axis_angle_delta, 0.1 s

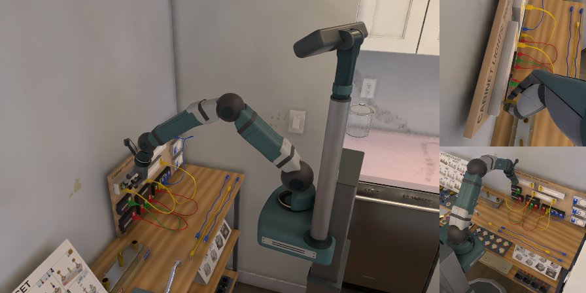R 709 146 1092, 48 60 -64, -10 -69 -72, 1, tips 15 36 123, 17 58 125, 7 45 63. Camera -151 1131 1940, 36 -81 -47, -91 -41 0

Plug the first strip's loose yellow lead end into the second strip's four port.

position: 0.4 0.1 0.0; rotation: 0.94 0.26 -0.21 0.1; gripper: 0.0; thumb: 0.6 2.4 -1.0; index: 0.3 -2.3 -1.1; middle: 0.0 0.0 0.1
